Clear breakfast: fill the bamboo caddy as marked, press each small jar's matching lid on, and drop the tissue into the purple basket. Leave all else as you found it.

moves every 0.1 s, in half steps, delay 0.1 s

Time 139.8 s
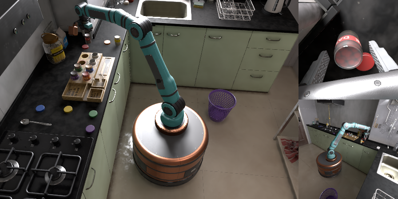C547 R379772672500600500581500442074

R501512498
hold
R501498498502498501470
hold
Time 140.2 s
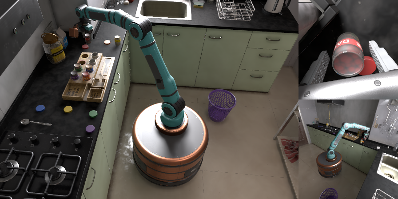C547 R379775672500600500582500442063

hold
R501496498500500500500
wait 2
R501472498
R503446495
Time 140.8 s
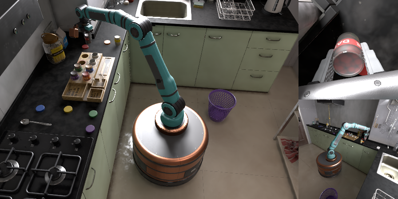C547 R379775672500600500582500442045

R514412478500504500500
R527394455500508500500
R541402419500512500500
R551422390500516500500
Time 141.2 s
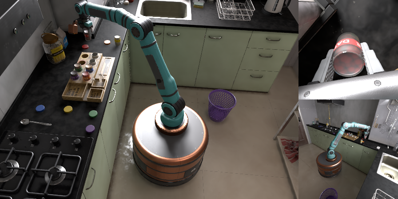C547 R381762668500600500580500440045

R552450366500518500500
R547466356500520500500
R535480348500522500500
R523486345500524500500
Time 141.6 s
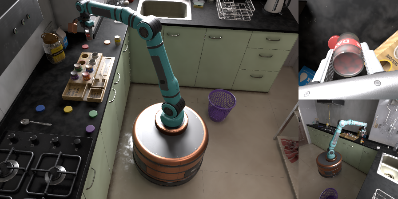C547 R388754649500600500574500433045

R507492344500524500500
R492496344500524500500
R477504346500522500500
R464510350499522502500
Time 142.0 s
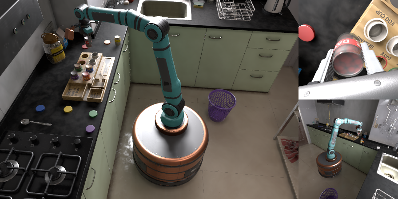C547 R390753624500600501565500424045

R457524362499518502500
R455536382499514502500
R466546418500510500500
R480544454
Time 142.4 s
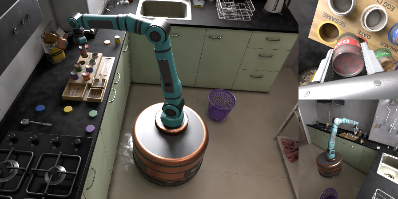C547 R383757599500600501555501416045

R492530480
hold
hold
R501498498499500502500
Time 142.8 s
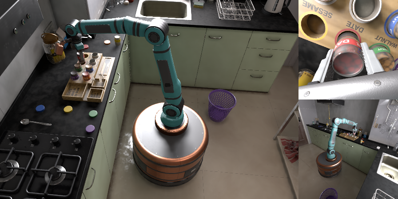C547 R381763595500600501553501415045

hold
hold
R500504500
R498512499499500502500
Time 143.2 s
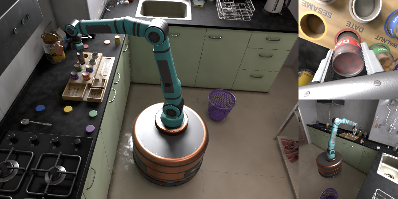C547 R381763595500600500553500415045

R498522499
R501528498
R501534498
R502536497
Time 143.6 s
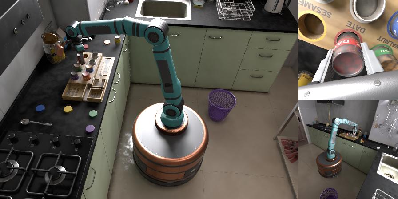C547 R381766595499600500553500415045

R501530498
R502522497
R502512497
R501506498500500500517
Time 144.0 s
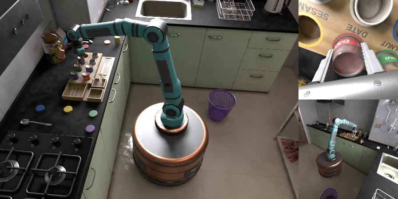C547 R381772595499600500553500415045

R501500498
hold
hold
hold
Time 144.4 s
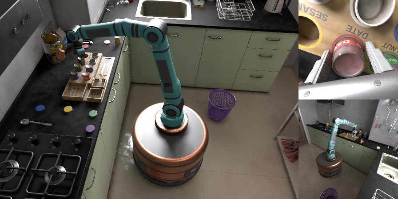C547 R381773595499600499553500415062

hold
R501470498500500500532
R500438500499502502500
R496396509494510513500
R492372523487518523500
R483372551481528536500
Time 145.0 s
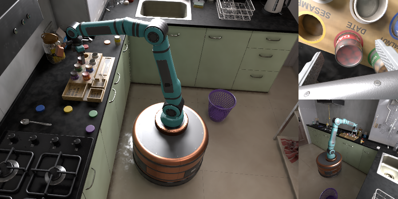C547 R380763596496600498551500414094

R474388576480534542500
R466416600480536549500
R463440615482538553500
R462460623485540555500
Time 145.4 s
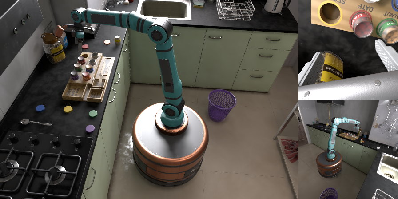C547 R376746606475596490536500407094

R463472626487540556500
R463482633492540557500
R462488638494540556500
R464492642498538551500
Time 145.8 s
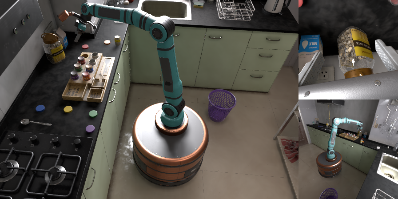C547 R370741627444582491515499401094

R468492637501534546500
R475492615503526535500
R482494586504518524500
R490498551
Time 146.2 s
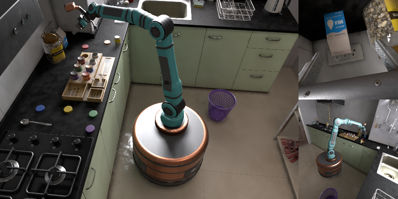C547 R363739652422563504494499400094

hold
hold
hold
hold
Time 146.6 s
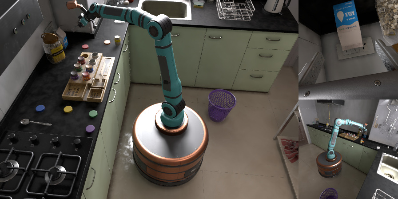C547 R362739657421560507491499400094

R482510498
R463524498
R441542499502502501500
R425554501
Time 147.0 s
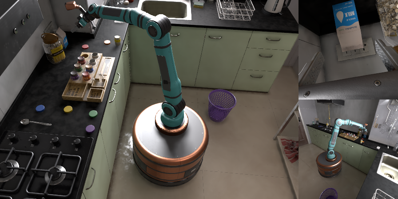C547 R357743657421560507491500400094

R417560503
R415564506
R415562506
R415560506
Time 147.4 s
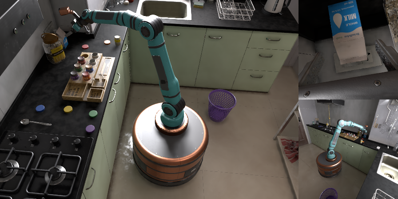C547 R345752658420560508490500400094

R417560506
R423556504
R438546503
R456530502
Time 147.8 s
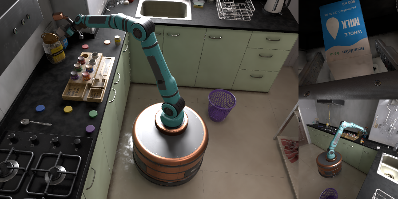C547 R331763659421560508491500400094

R476516501
hold
hold
R501496498500500500472
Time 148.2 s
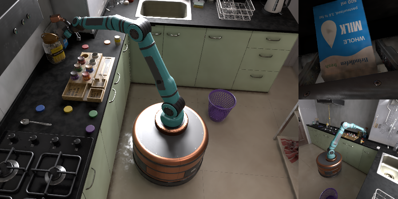C547 R327766659420560508490500400094

hold
hold
hold
hold
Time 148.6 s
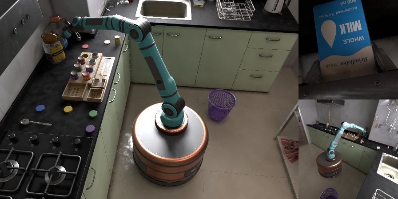C547 R327766659420560508490500400070

hold
R501470498
R502440497
R510396492
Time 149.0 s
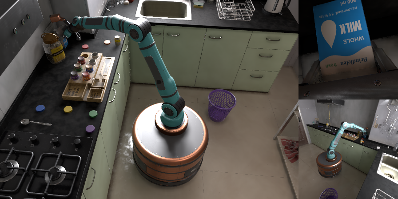C547 R326765659421560508490500400070

R522368488
R543358475
R565364463
R586382449
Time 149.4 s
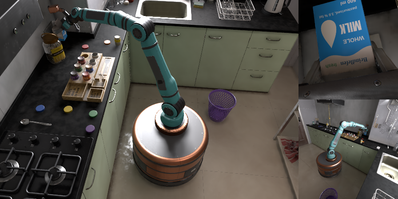C547 R332742656421560508490500400070

R602398440
R612416428
R616432421
R617444412
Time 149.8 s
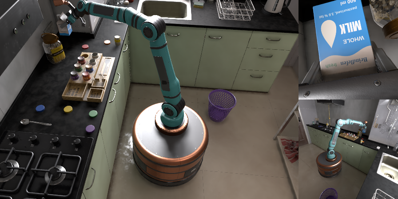C547 R347728647420560508490500400070

R619454406
R616462399
R614468395
R608474389
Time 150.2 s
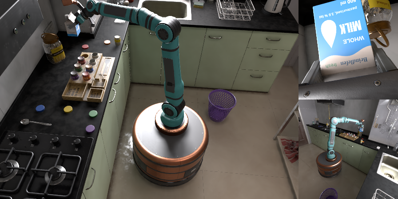C547 R367721632420560508490500400070

R605480384
R601484379
R597488374
R590492370
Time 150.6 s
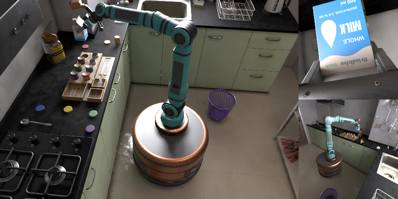C547 R384718613420560508490500400070

R585496367
R577498364
R572502361
R565506356
